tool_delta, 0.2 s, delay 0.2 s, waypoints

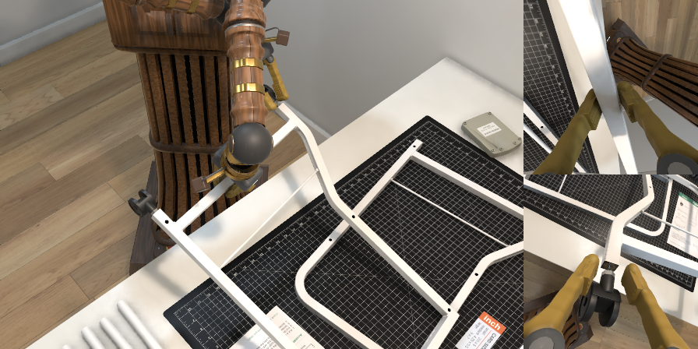R 41 863 950, 46 77 -44, -59 -11 -80, 30. L -57 903 743, -23 91 33, -73 -39 56, 17. Camera 1878, 1 76 65, 100 -1 0

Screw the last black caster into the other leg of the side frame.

R500501499497500495499 L501502498499500501483
